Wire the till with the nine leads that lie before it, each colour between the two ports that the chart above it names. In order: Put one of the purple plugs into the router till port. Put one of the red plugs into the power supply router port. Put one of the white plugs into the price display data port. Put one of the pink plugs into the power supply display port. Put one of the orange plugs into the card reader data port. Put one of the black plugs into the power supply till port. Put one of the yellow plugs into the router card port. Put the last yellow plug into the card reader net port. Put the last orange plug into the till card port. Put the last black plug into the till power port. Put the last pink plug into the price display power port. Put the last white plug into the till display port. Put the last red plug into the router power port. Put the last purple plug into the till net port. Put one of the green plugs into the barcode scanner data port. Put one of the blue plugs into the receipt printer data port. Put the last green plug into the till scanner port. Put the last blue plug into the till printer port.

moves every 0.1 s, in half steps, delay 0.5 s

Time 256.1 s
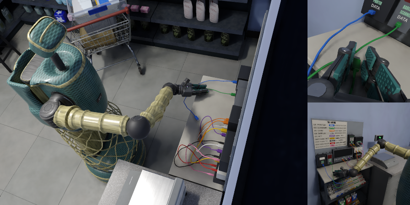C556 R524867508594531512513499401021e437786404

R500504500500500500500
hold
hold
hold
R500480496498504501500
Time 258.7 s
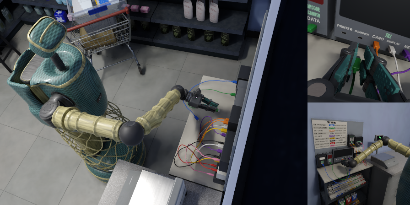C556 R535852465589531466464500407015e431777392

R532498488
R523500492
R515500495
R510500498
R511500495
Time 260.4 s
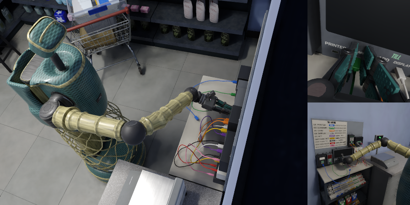C556 R554851458588532466464500407015e433780395

R496500502
hold
hold
R498500501500500500510
hold
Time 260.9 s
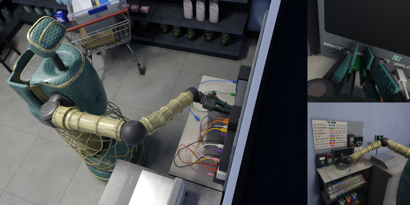C556 R555851458588533466464500407015e433780394

hold
hold
hold
hold
R476490511
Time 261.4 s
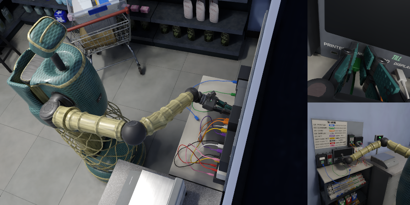C556 R555851458589532466464500407025e433781394

R449482519500504500500e496476500
R427476524500518500500e500472515
R416478527500532500500
R409484528498540501500
R408492524498542501500
R404502521500542500500
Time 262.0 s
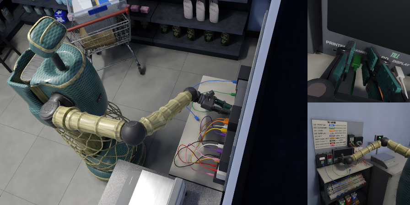C556 R549849460588532465463500407025e432778394

R404514521500540500500e519500557
R413528517498540501500e519476579
R423538515498540501500e517468591
R447544509498534501500e515482581
R470542502500524500500e511494563
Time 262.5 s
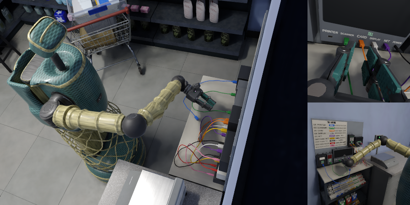C556 R525846466572532439435500424025e435776403

R488528499500514500500e507504534
Re503504512
hold
hold
R501520482500500500496e498486510
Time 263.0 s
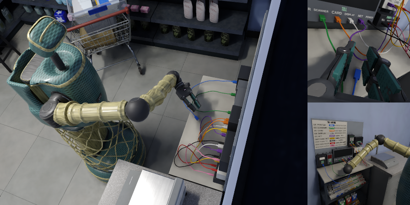C556 R508856469551531420416500446025e439771422

R501538464e498486510
R501538473e502504504
R500530491e503514503
R500524500
R499520503
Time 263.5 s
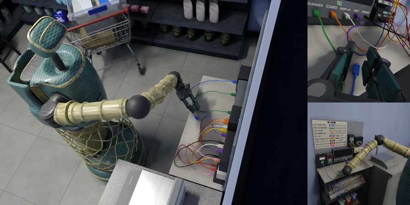C556 R507860466549531419415500448021e439770425

R498512501
R500508500
R500504500
hold
R500502500501500502479
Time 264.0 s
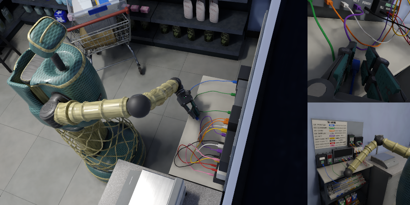C556 R508867464549531419415500448021e440773426

hold
hold
R498502501
hold
hold
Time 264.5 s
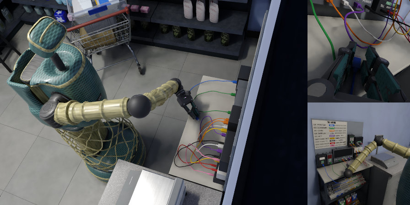C556 R508868464549531419415500448019e440773426

R498478501
R499450503
R504424505500494500500
R508412507500484500500
R514408511500476500500
R519408518500472500500
R531412525500470500500
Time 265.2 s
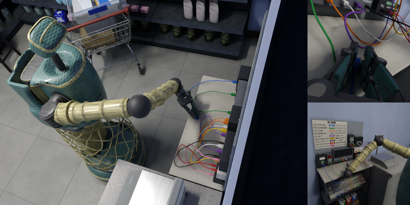C556 R508865464549531419415499448015e439770425

R544426533500468500500
R560468536500468500500e489476500
R572510538502468499500e506506508
R576546531502468499500
R568566520500468500500
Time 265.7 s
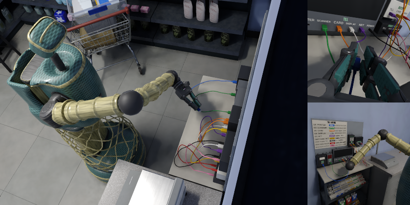C556 R511841468564532430426499433015e431751419

R560568506500470500500
R550560499500472500500
R540544495502480499500
R530532493502488499500
R515516495
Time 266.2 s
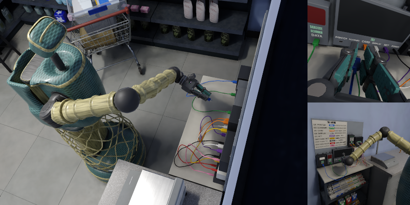C556 R529840477581532450448499415015e433753420

hold
hold
hold
hold
R526498490
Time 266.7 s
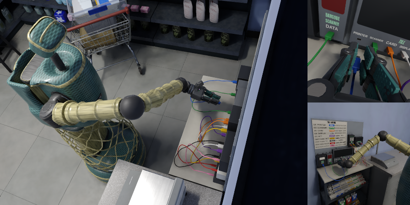C556 R540852476589532466464500407015e435761416

R550494479
R559494475e503510503
R554496478
R542496485
R530498489
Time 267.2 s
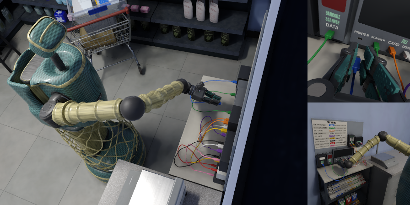C556 R544852475588532466464500407015e435762416

R520500491
R515500495
R512498497
R512500497
hold
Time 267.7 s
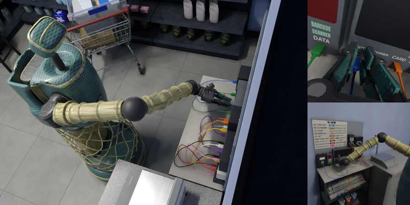C556 R556851470588532466464500407015e436765417

hold
hold
R511500495
R515500493
R518502492
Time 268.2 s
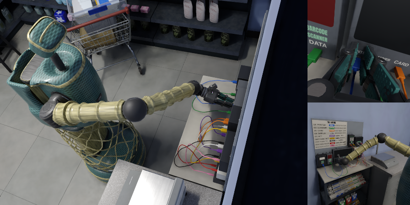C556 R558851470588532466464500407015e437766417

R523502492
R519502494
hold
hold
R505500498
R497500499
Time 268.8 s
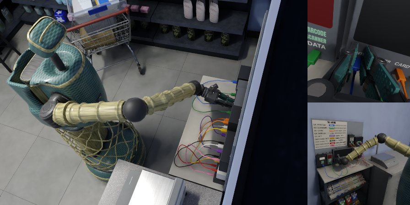C556 R559851469588533466464499407015e437767417

R496500502
R498500501
hold
hold
hold
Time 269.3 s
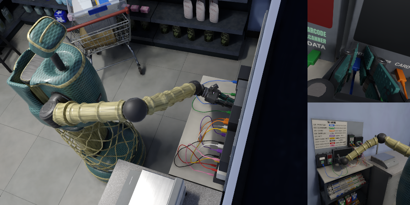C556 R559851469589532466464500407015e437767417

R498500501500500500510
hold
hold
hold
hold
hold
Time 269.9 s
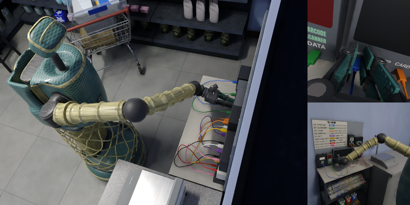C556 R559851469589531466464500407015e437767417

R477490508
R454480514499502498500
R436468518497508493500e489460509
R425462519494514487500e490458522
R420456517492516486500e489456525
R415452512491518484525
R416448508491520484500
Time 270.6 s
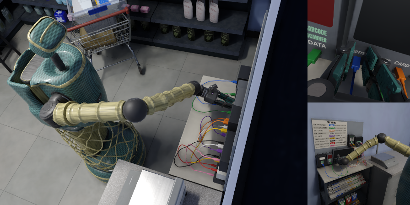C556 R554849471589531466464500407025e436764416

R415448506491520484540
R417446500490520483528
R418444498490520483535
R415446492489520485500e486462526
R414448491487520486525e486462526
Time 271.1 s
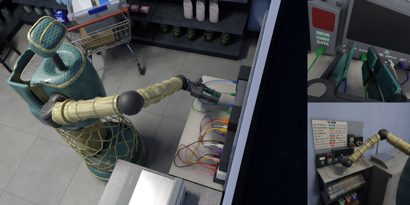C556 R534838474587518454453499412037e433752422

R418456489487520486500e484462533
R426470487490518487500e481456550
R447496489491514491500e492478550
R469516494492512493500
R488518497
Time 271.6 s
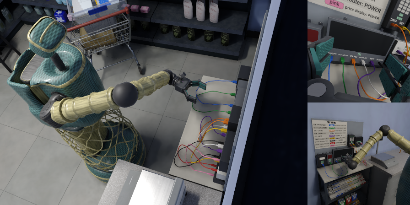C556 R511824473579502439439500421103e428742427

hold
hold
hold
hold
hold
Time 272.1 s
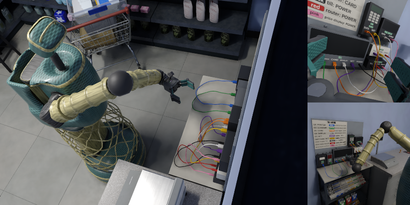C556 R497822471571490430430500429112e427738435

hold
R500500500
hold
hold
hold
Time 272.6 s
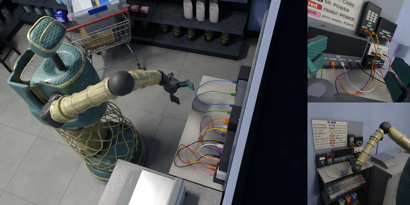C556 R497822471571489430430500429112e427738435

hold
hold
hold
hold
hold
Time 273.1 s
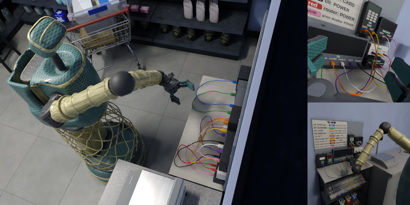C556 R497822471571489430430500429112e427738435

hold
hold
hold
hold
hold
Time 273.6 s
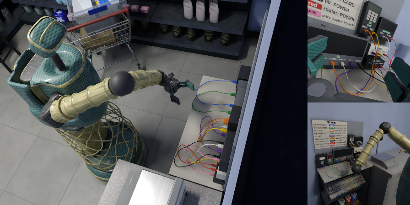C556 R497822471571489430430500429112e427738435

hold
hold
hold
hold
hold
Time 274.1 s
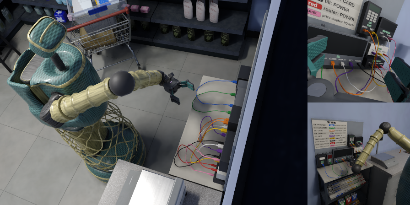C556 R497822471571489430430500429112e427738435

done
